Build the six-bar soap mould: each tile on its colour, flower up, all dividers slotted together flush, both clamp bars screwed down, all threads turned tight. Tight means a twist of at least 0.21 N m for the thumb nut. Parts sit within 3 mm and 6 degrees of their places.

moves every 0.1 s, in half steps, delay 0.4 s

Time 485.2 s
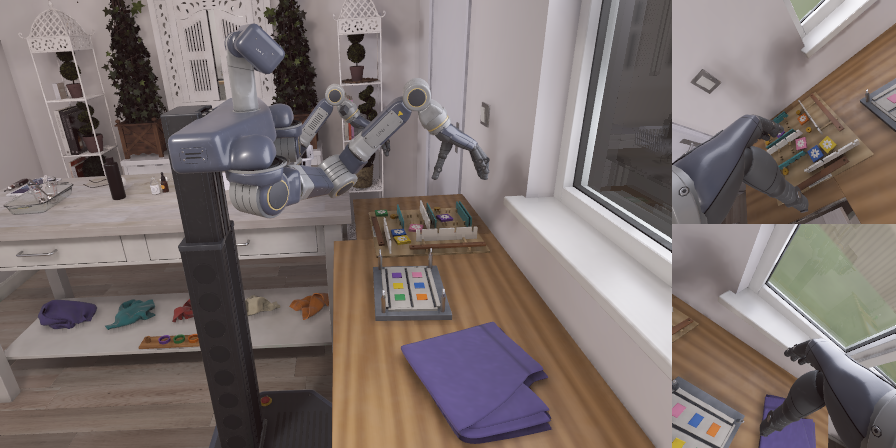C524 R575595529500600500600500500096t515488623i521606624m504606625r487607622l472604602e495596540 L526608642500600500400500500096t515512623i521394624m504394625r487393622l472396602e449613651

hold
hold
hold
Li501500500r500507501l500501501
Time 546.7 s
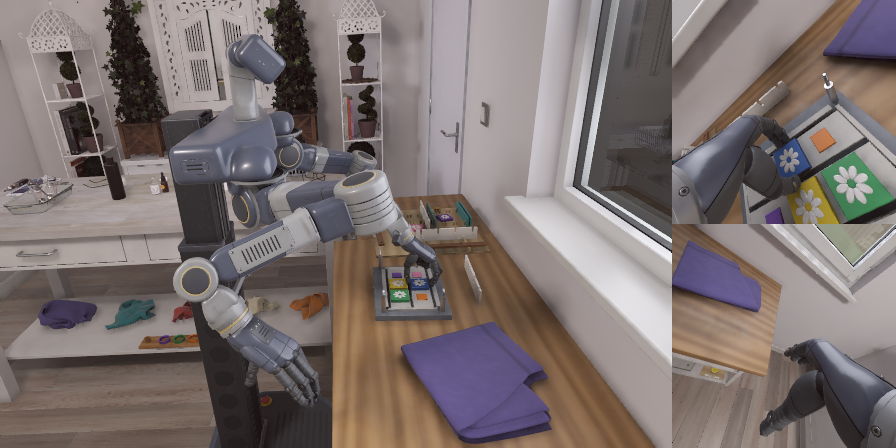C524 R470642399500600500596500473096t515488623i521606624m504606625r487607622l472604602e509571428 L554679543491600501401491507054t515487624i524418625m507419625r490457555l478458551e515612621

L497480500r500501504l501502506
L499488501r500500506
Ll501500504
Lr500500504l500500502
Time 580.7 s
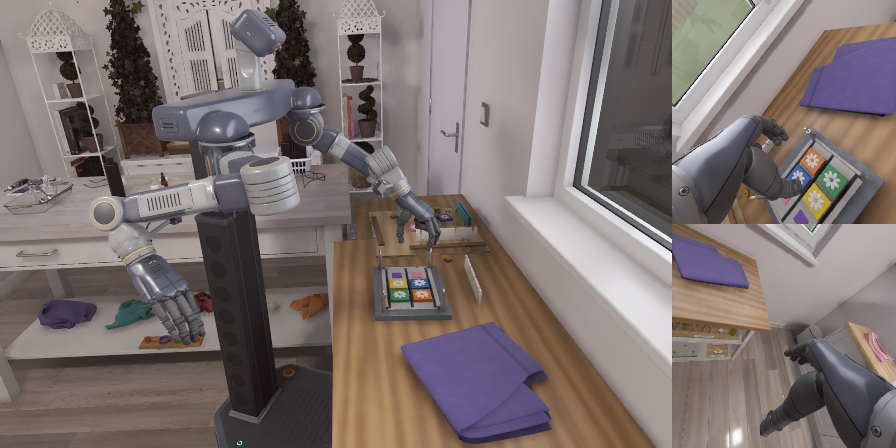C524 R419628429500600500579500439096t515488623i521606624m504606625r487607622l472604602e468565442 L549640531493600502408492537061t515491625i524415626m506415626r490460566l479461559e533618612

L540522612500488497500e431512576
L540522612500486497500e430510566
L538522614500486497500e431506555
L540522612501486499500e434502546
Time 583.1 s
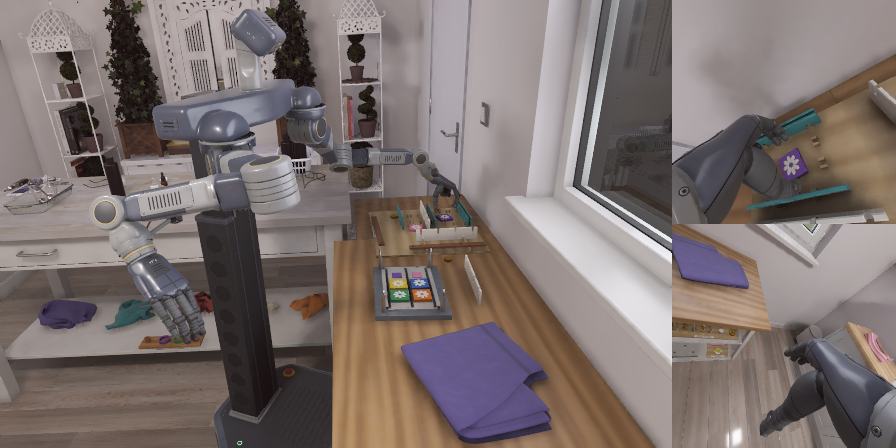C524 R419628430500600500579500439096t515488623i521606624m504606625r487607622l472604602e468565442 L602674676500600499402500479061t515491625i524415626m506415626r490460566l479461559e500615662

hold
hold
hold
hold
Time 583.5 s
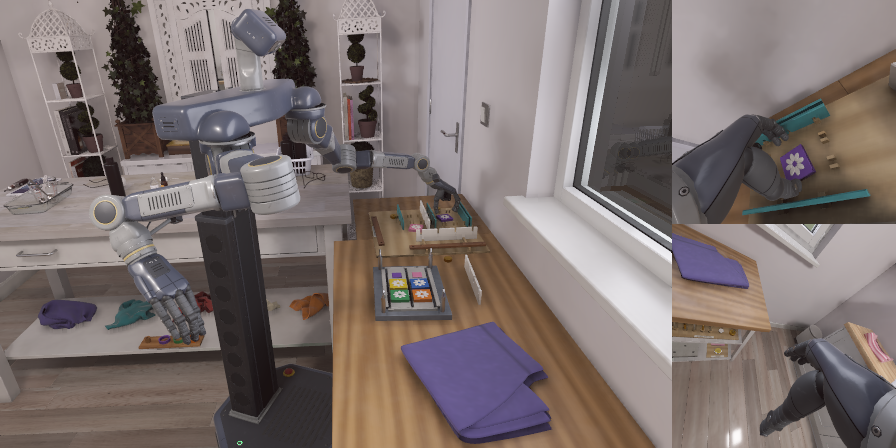C524 R419628430500600500579500439096t515488623i521606624m504606625r487607622l472604602e468565442 L603679678500600500402500479061t515491625i524415626m506415626r490460566l479461559e502616661

L496498498
hold
hold
L499498499
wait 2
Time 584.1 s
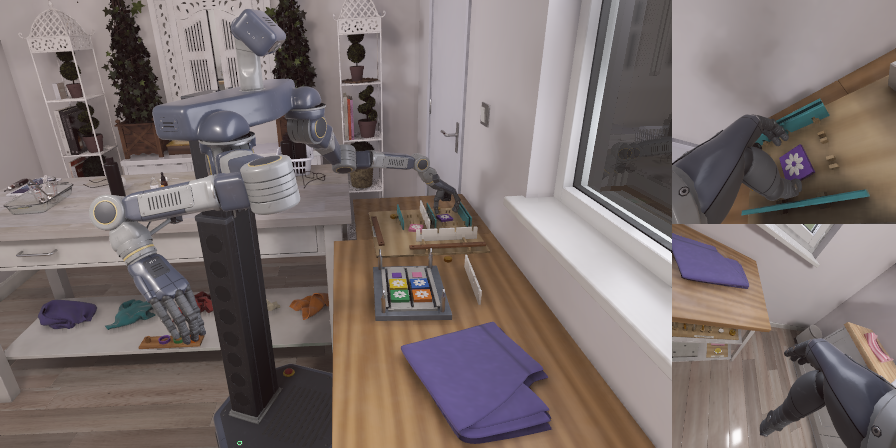C524 R419628430500600500579500439096t515488623i521606624m504606625r487607622l472604602e468565442 L603679678500600500402500479061t515491625i524415626m506415626r490460566l479461559e501616661

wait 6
Le501492507
Le502476517
Le505466523
Le506462522
Le508460520
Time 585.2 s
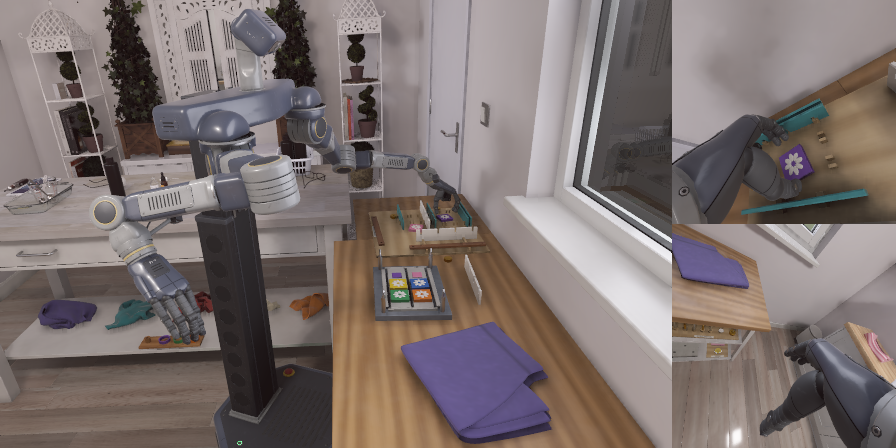C524 R419628430500600500579500439096t515488623i521606624m504606625r487607622l472604602e468565442 L603679677500600500402500479061t515491625i524415626m506415626r490460566l479461559e501616661

Le512458519
Le513460515
Le514460512
Le517462509
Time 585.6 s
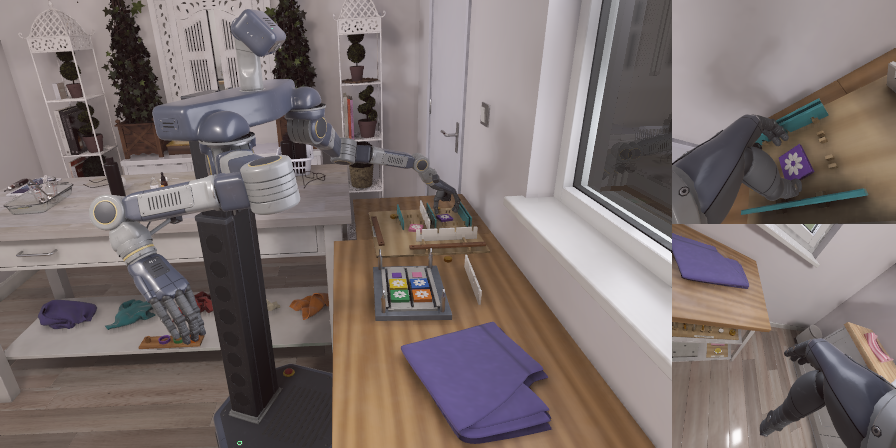C524 R419628430500600500579500439096t515488623i521606624m504606625r487607622l472604602e468565442 L603679677500600500402500479061t515491625i524415626m506415626r490460566l479461559e502609665

hold
hold
hold
L499506499500498500500t501498500i500501500m500502499
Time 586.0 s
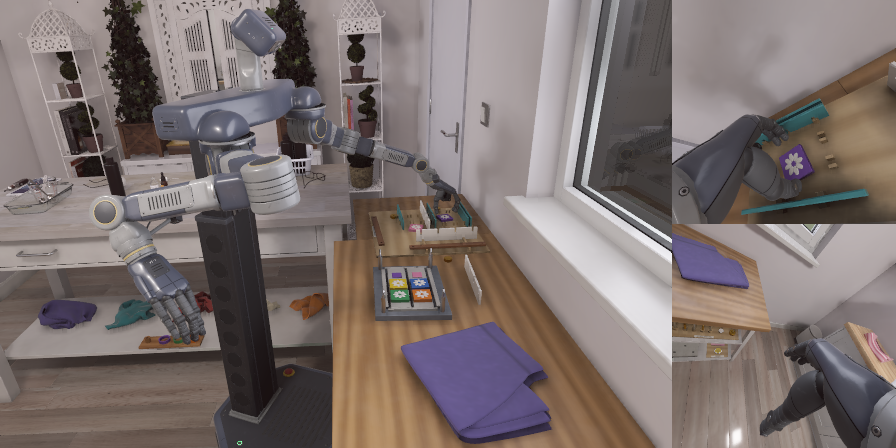C524 R419628430500600500579500439096t515488623i521606624m504606625r487607622l472604602e468565442 L603679678500600500402500479061t515491625i524415626m506415626r490460566l479461559e505598670

L499514499t501492500i499504500m500504499r500500499l500500499
L499520499500498500500t500497500i500501500m500502500r500500501l500501500
L499522501t500492500i500505500m500504500r500500499l500500499
L497520500t500503500i501500500m500499500r500500501l500500501
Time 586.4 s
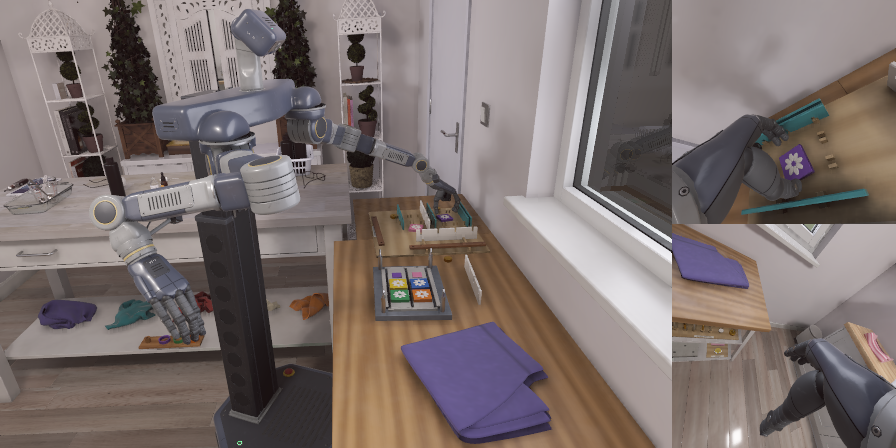C524 R419628430500600500579500439096t515488623i521606624m504606625r487607622l472604602e468565442 L603679678500600500402500478061t515491625i524415626m506415626r490460566l479461559e505598670

L497516500i500499500
L499510499i500498500e507502496
L497506500
L499500501
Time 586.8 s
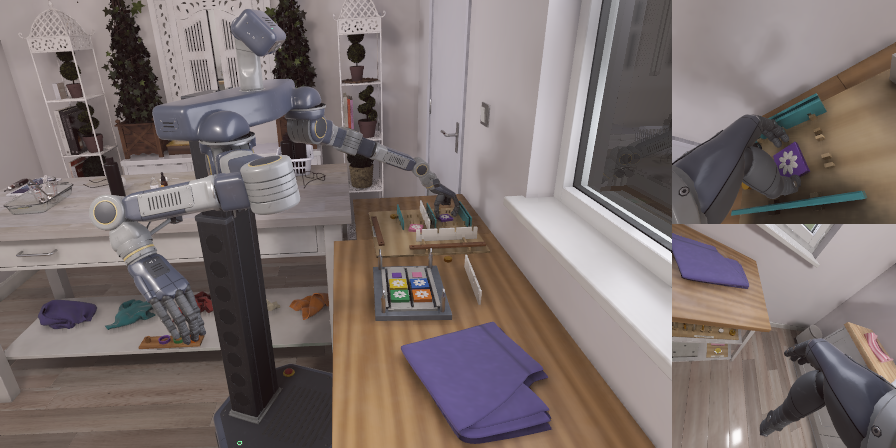C524 R419628430500600500579500439096t515488623i521606624m504606625r487607622l472604602e468565442 L603684677500600500403500477051t515485625i524419626m506419625r490460565l479461559e506600668

hold
hold
hold
hold
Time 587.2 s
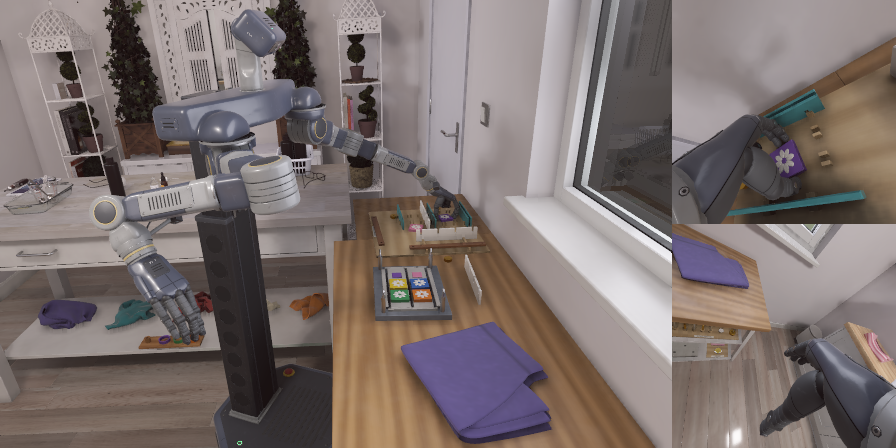C524 R419628430500600500579500439096t515488623i521606624m504606625r487607622l472604602e468565442 L603686678500600500403500477057t515489625i524417626m506417625r490460566l479461560e507601667

hold
Lt500495500i500505500m500505500
hold
Lt500495500i500505500
Lt500501500i500505500m500501500
Lt500499500i500501500
Lt500493499i499503499m500503499r500500499l500500499
Lt501485498i499505499m500506499r500500497l501500497
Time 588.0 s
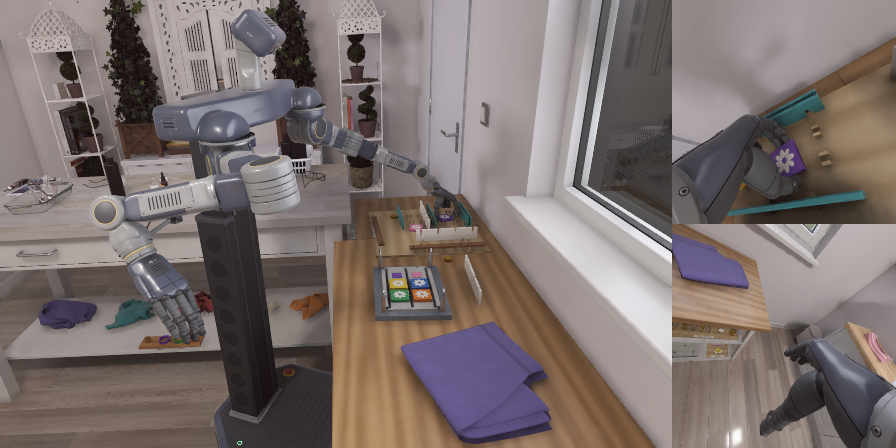C524 R419628430500600500579500439096t515488623i521606624m504606625r487607622l472604602e468565442 L603686677500600500403500477050t515486625i524421626m506421625r490460566l479461560e507601667

Lt501483498i499507499m500507499
Lr500500497
Lt501484497i499509499m500509498r500500497l501500497
hold
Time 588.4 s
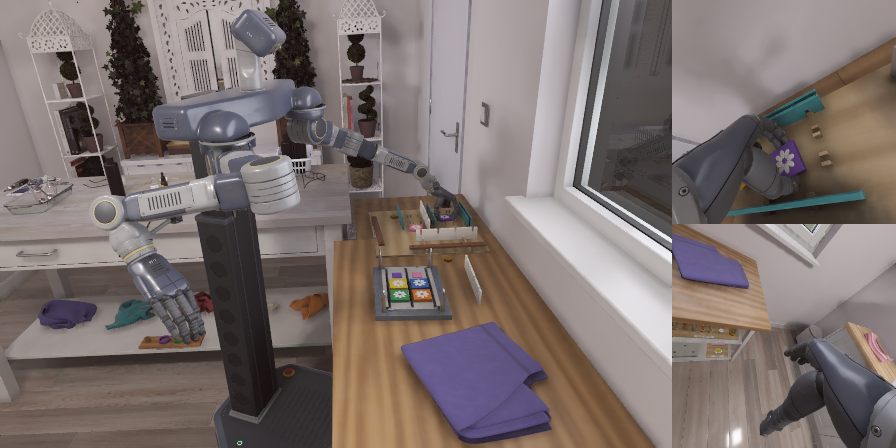C524 R419628430500600500579500439096t515488623i521606624m504606625r487607622l472604602e468565442 L603686677500600500403500477049t515486624i524422625m506422625r490460566l478461559e507601667

Lr500500497
Lr500500497l500500498
L497494500
L497488500r500499497l500500498
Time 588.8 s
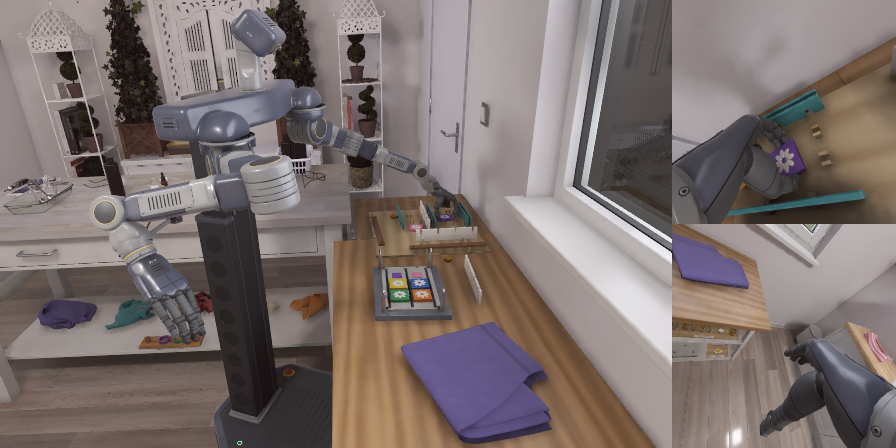C524 R419628430500600500579500439096t515488623i521606624m504606625r487607622l472604602e468565442 L603686677500600500403500477047t515484624i523422625m506422625r490460562l479461556e507601667

L499478501
L500462500
L492442485t500484498r499499499l500499499
L478428464500502500500e472446531
L462436434500506500500e466446531
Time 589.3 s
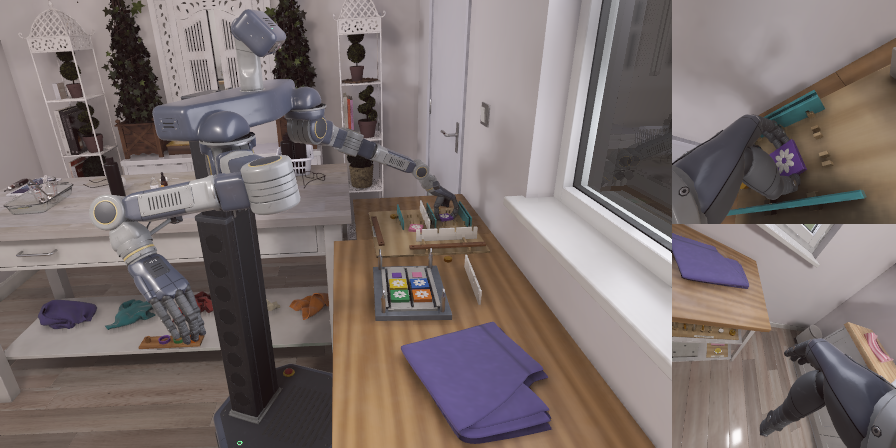C524 R419628430500600500579500439096t515488623i521606624m504606625r487607622l472604602e468565442 L603685677500600500403500477047t515485624i523423625m506423625r490460558l479461553e507601668

L446464408500508500500i500508499r500498499l500499499e462468524
L440488392499508501500e464494514
L440496387497508500500e469514507
L439500385497508500500e474524502
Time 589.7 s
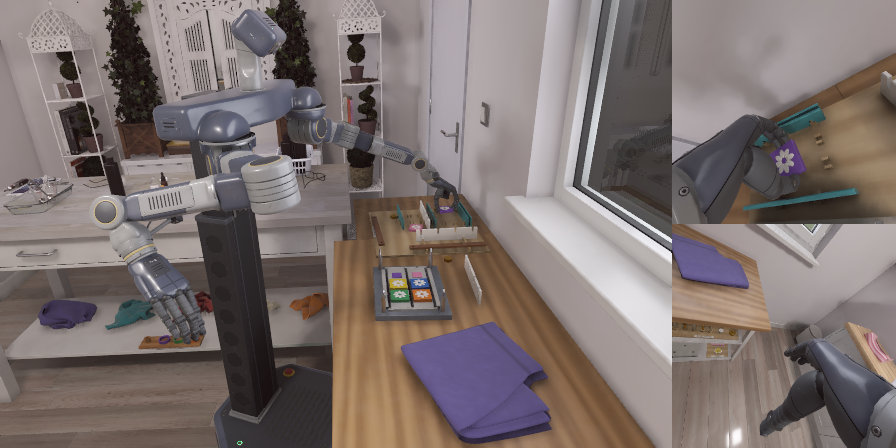C524 R419628430500600500579500439096t515488623i521606624m504606625r487607622l472604602e468565442 L601674674500600500403500478047t515485624i523423625m506423625r490459557l479460552e503593672

L439502388499508501500e480534496
L439502388500508500500e488536492
L439502388500508500500e495540488
L440502390500508500500e504542483
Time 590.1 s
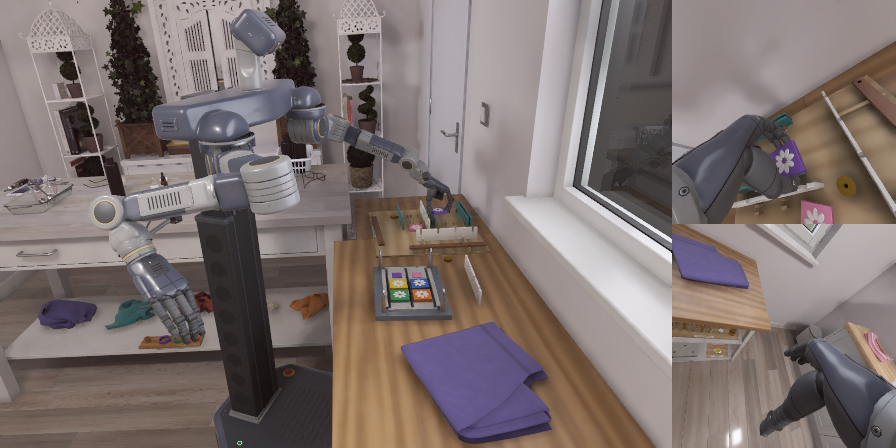C524 R419628430500600500579500439096t515488623i521606624m504606625r487607622l472604602e468565442 L589669652500600500401500484047t515485624i524423625m506423625r490457556l478459551e495590676

L440502390499508501500e510546478
L439502388499508501500e518548473
L439502391500508500500t502483497l500499500e526548466
L439502391500508500500e533550459
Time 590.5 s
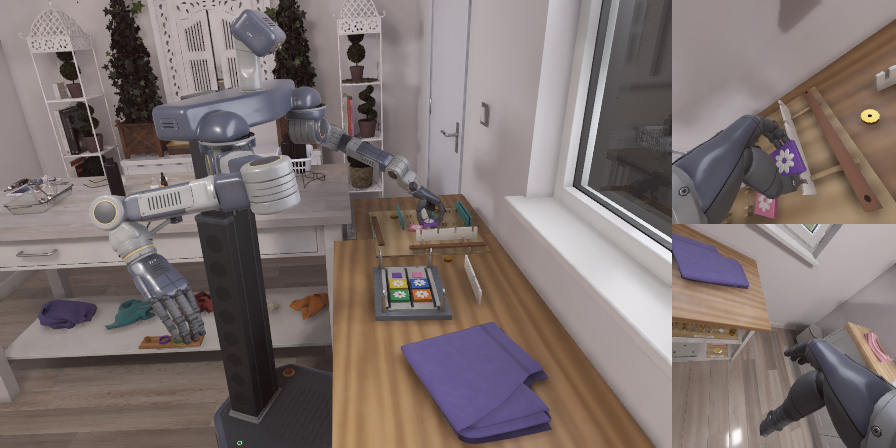C524 R419628430500600500579500439096t515488623i521606624m504606625r487607622l472604602e468565442 L576669627501600500401501489047t515485624i524423625m506423625r490457556l478459551e491599675

L440500390500508500500e538554449
L439502388500508500500e541558438
L439502388499508501500e540558428
L441504397499508501500e535556422
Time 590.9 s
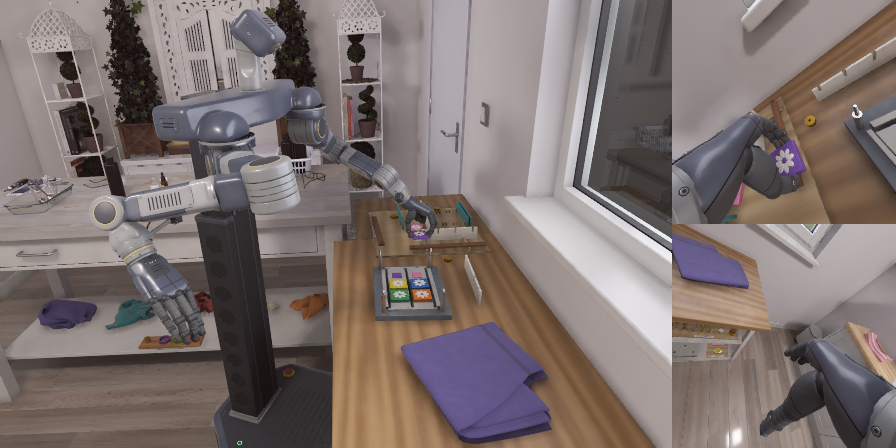C524 R419628430500600500579500439096t515488623i521606624m504606625r487607622l472604602e468565442 L563670602501600499400501495047t515485624i524423625m506423625r490457556l478459551e494609668

L448506407500508500500e525550423
L457512426500506500500e515542433
L469518448e507530451
L480518469499502499500
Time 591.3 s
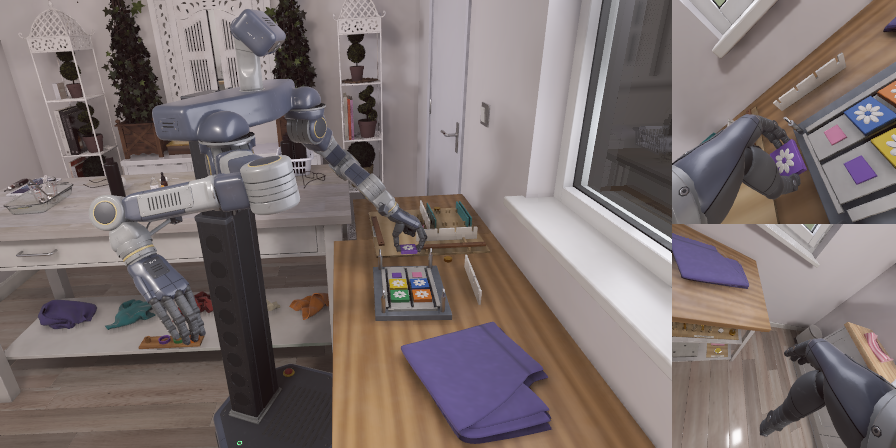C524 R419628430500600500579500439096t515488623i521606624m504606625r487607622l472604602e468565442 L549670577501600499400501501047t515485624i524423625m506423625r490457556l478458551e503622655

L492512488
hold
L500502503
hold
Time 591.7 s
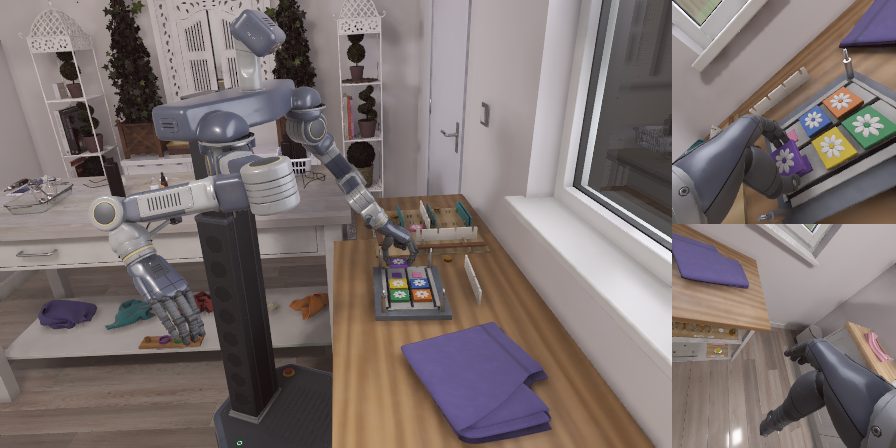C524 R419628429500600500579500439096t515488623i521606624m504606625r487607622l472604602e468566442 L540673560501600499400501505047t515485624i524423625m506423625r490457556l478458551e507631640

hold
hold
hold
hold
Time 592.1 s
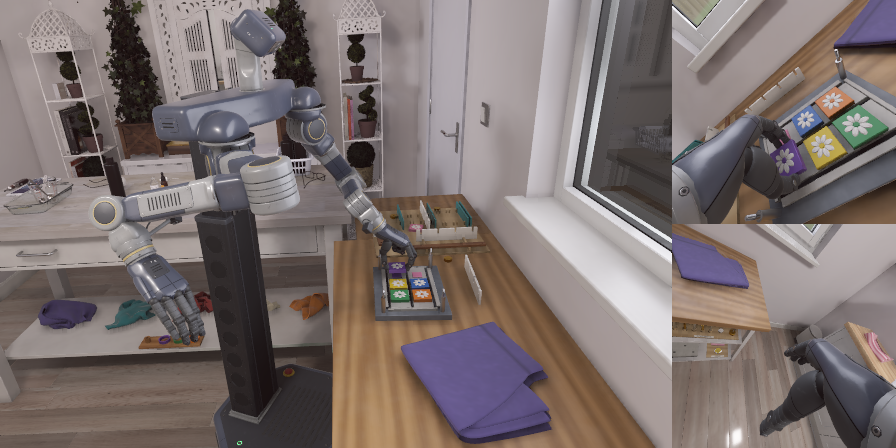C524 R419628430500600500579500439096t515488623i521606624m504606625r487607622l472604602e468565442 L539675558501600499400501506047t515485624i524423625m506423625r490457556l478458551e507632639

L500498503
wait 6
L498506504
L496510504
L497512503500502500500
L497512503
L498508504
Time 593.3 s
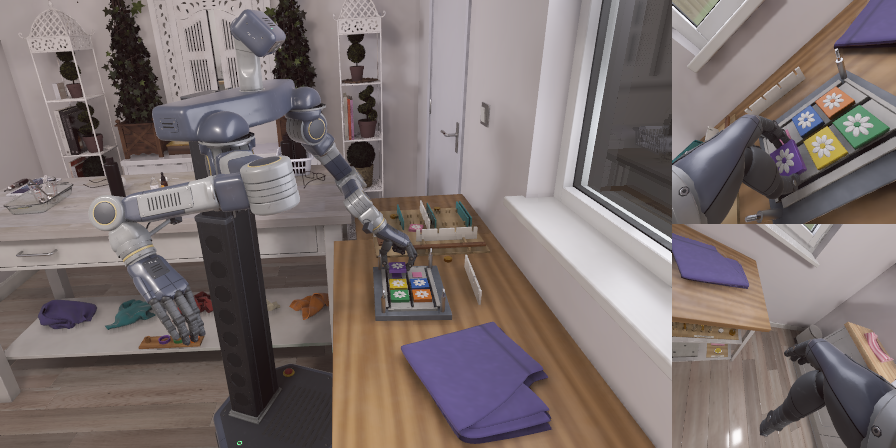C524 R419628430500600500579500439096t515488623i521606624m504606625r487607622l472604602e468565442 L539675558501600499400501506047t515485624i524423625m506423625r490457556l478458551e507632639

L500504503
L499504501
L499506501
L499508501
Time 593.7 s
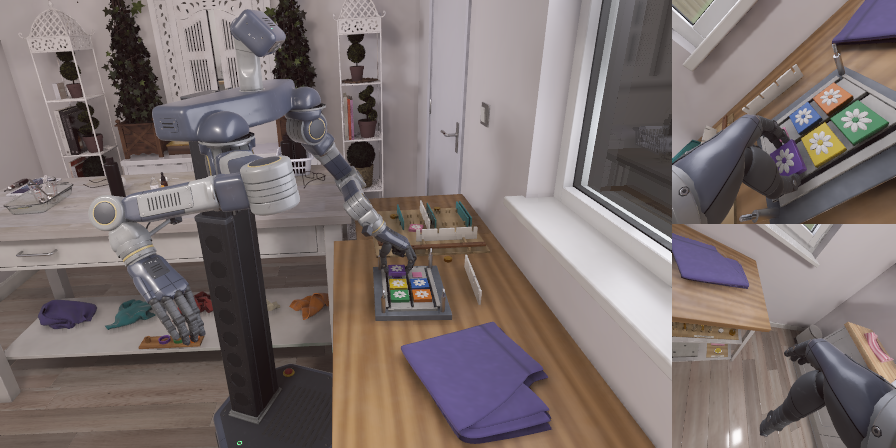C524 R419628430500600500579500439096t515488623i521606624m504606625r487607622l472604602e468565442 L539677559501600499400501507047t515485624i524423625m506423625r490457556l478458551e506631640

L499508501
L499506501
L499506501
L500506503
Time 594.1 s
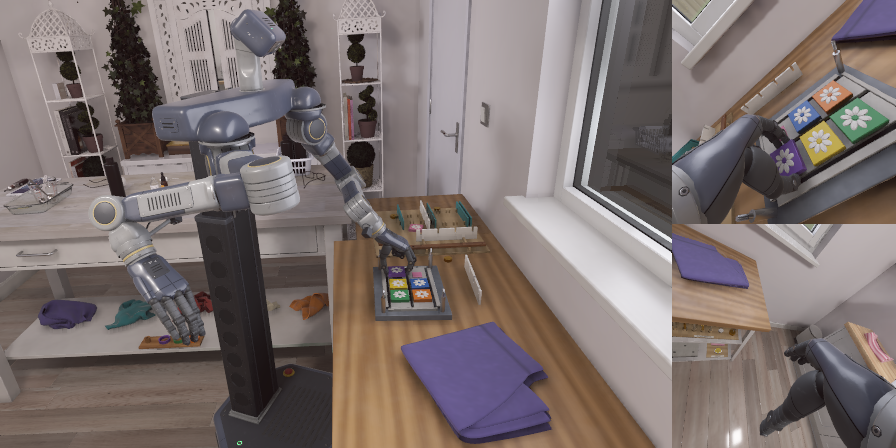C524 R419628430500600500579500439096t515488623i521606624m504606625r487607622l472604602e468565442 L539679559501600499400501507047t515485624i524423625m506423625r490457556l478458551e506631640

L500504503
hold
L499500501
hold
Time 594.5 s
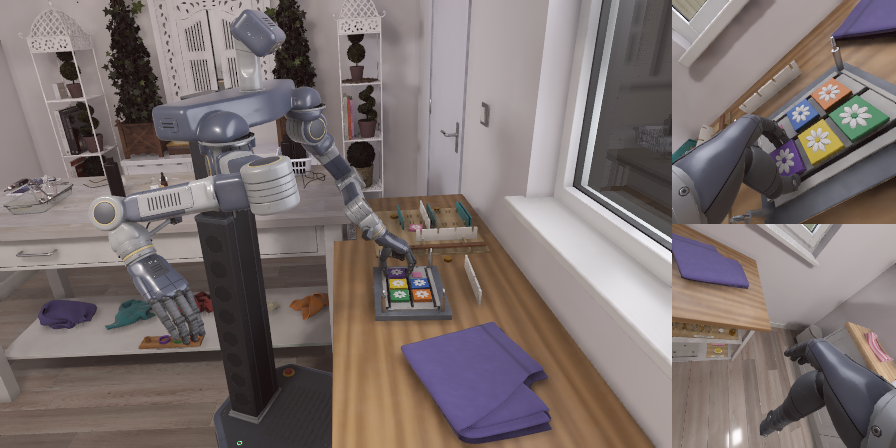C524 R419628430500600500579500439096t515488623i521606624m504606625r487607622l472604602e468565442 L539681559501600499400501507047t515485624i524423625m506423625r490457556l478458551e506632640

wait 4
Lt501492499i500504499m500504499
L499498501t501500500i500501500m500501500
L499496501t500501500i500498500m500498500
L499496501t500502500i500497500m500497500
L499494501t500503500i500496500m500496500
L499490501t500504500i500496500m500496500
L500488503t500503500r500501502l501501502
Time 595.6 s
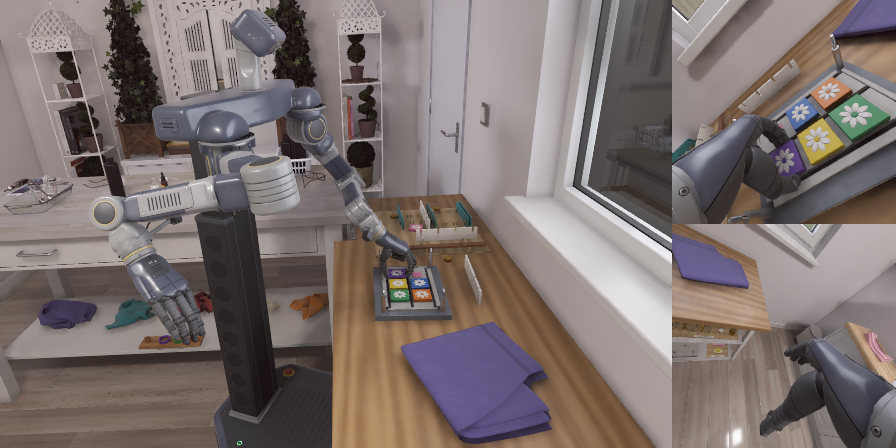C524 R419628430500600500579500439096t515488623i521606624m504606625r487607622l472604602e468565442 L539681559501600499400501507048t516486624i524422625m506422625r490457556l478458551e506632640

L498484504r500501504l500501502
L498470504t499500500r500503505l501502505
L502456511500498500500r500502506l500501503
L511440539500486500500r500500504l501501505
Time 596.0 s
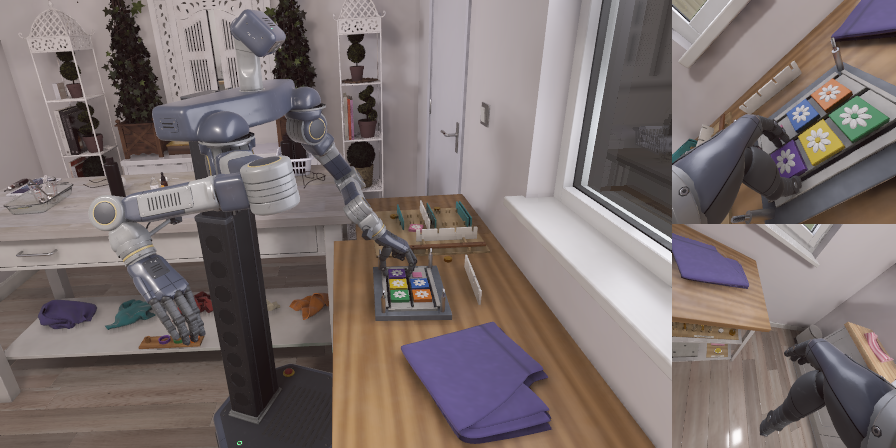C524 R419628430500600500579500439096t515488623i521606624m504606625r487607622l472604602e468565442 L539680558501600499400501507056t516489624i524418625m506418625r490457556l478458551e506632640

L521434568500472500500r500499504l501501504
L529456595500462500500r500500502
L534482612500456500500r500500502e465482551
L537498621501454501500r500501501l500500501e458480552
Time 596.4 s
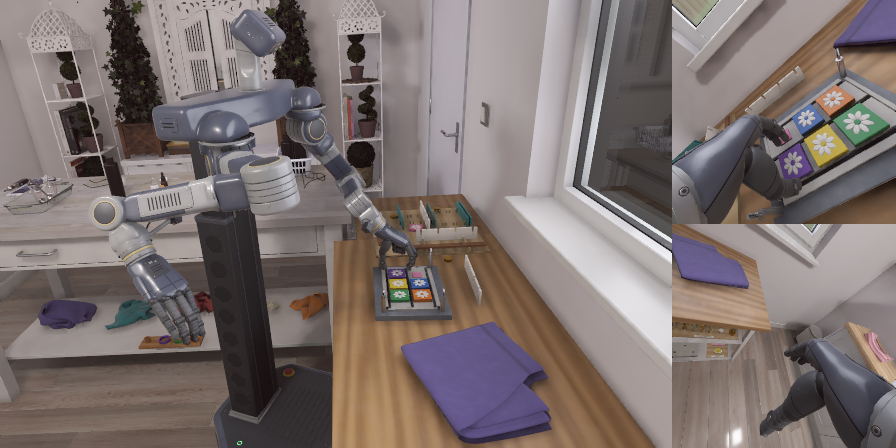C524 R419628429500600500579500439096t515488623i521606624m504606625r487607622l472604602e468565442 L539673559501600499400501506058t515490624i524417625m506417625r490460561l478460555e506631640

L537506621501454501500e451482544
L538508619500454500500e452486536
L538508619500454500500e458490528
L537508621501454501500e462494518
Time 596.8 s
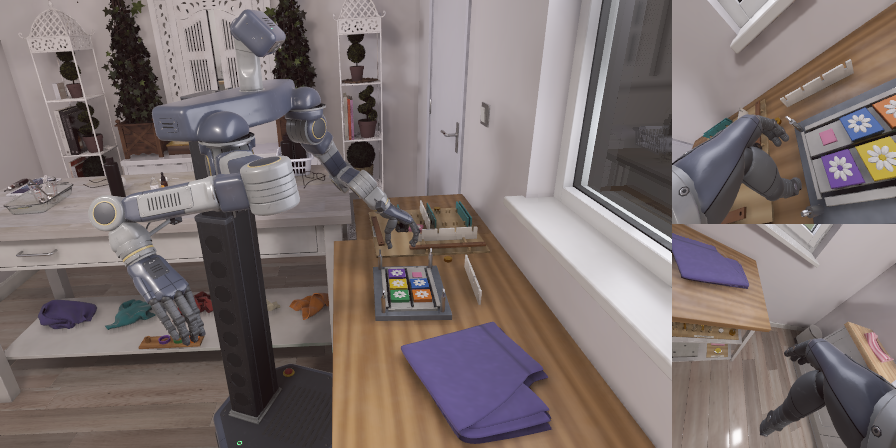C524 R419628430500600500579500439096t515488623i521606624m504606625r487607622l472604602e468566442 L545664579501600499402501479058t515490624i524417625m506417625r490459565l479461559e501628649

L538506619501454501500e471496510
L538508619501454499500e481496506
L537508618501454499500e491498505
L537508618500454500500e503498503
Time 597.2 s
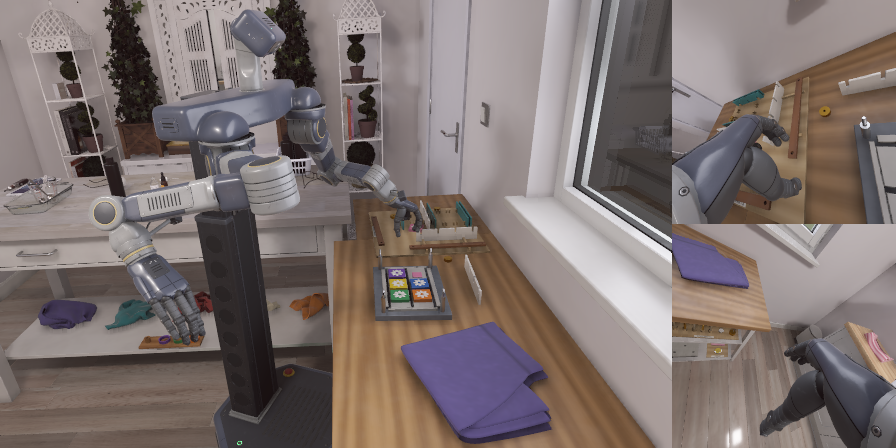C524 R419628430500600500579500439096t515488623i521606624m504606625r487607622l472604602e468566442 L554665605501600499415500447058t515490624i524417625m506417625r490460566l479461560e490625658

L536510616500454500500e513496502
L533520605500460500500e518496499
L527530586500468500500e519498497
L513538550501480499500e510504493
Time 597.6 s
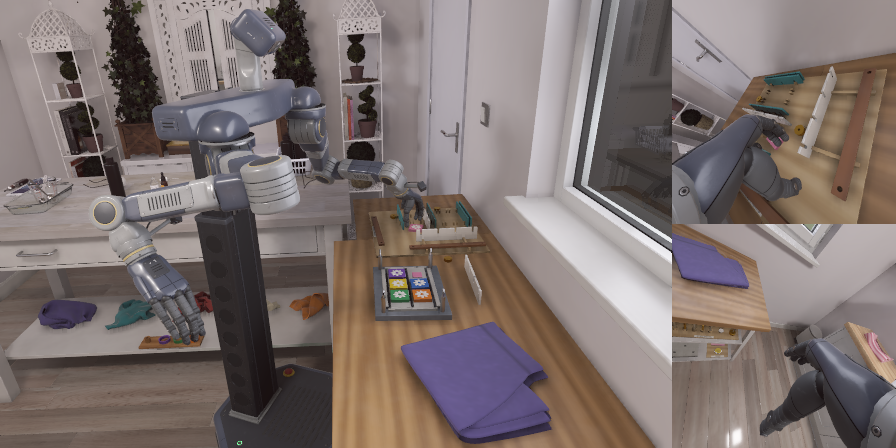C524 R419628430500600500579500439096t515488623i521606624m504606625r487607622l472604602e468565442 L564667635500600499443500418058t515490624i524417625m506417625r490460566l479461560e485624660

L502542517
L499530501
L499512499
hold
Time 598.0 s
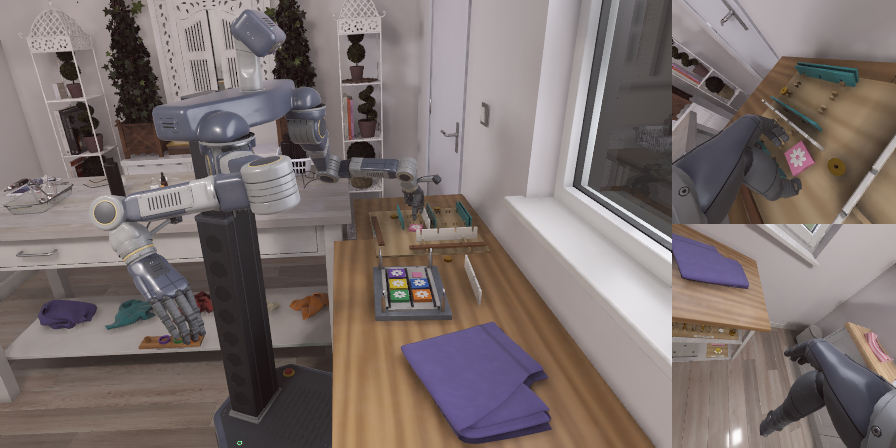C524 R419628430500600500579500439096t515488623i521606624m504606625r487607622l472604602e468565442 L571673656500600499468499405058t515490624i524417625m506417625r490460566l479461560e488624659

hold
L499500501
hold
hold
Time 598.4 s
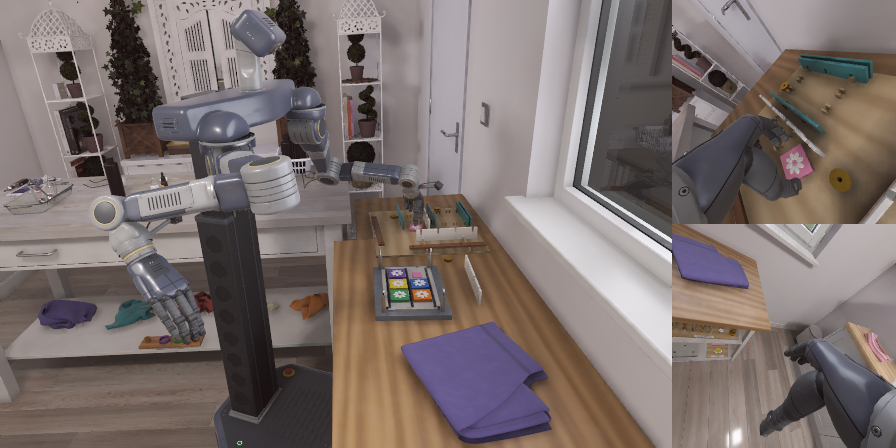C524 R419628430500600500579500439096t515488623i521606624m504606625r487607622l472604602e468565442 L571678657500600500469500405058t515490624i524417625m506417625r490460566l479461560e488625658

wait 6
L499506501t500502500i500498500m500498500
L500514500
L499522499501500501500
L499526499
L499524501
L499518501
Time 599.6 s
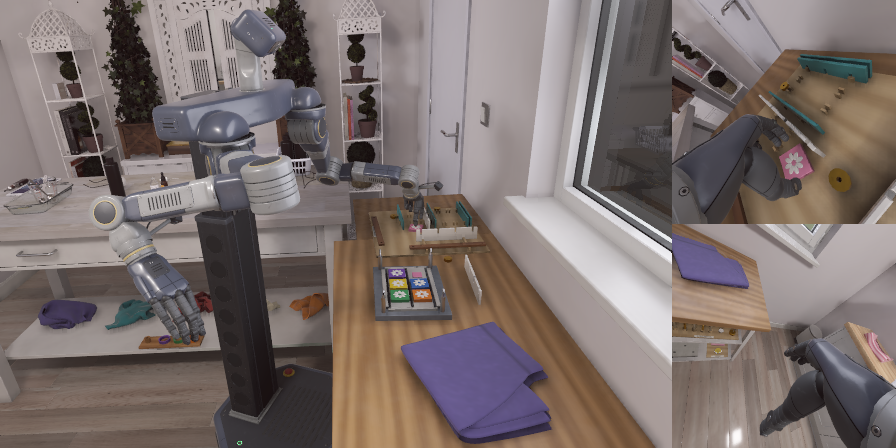C524 R419628430500600500579500439096t515488623i521606624m504606625r487607622l472604602e468565442 L571679657500600500469500405060t515491624i524416625m506416625r490460566l479461560e488626658

L499510501
L499506499
hold
hold
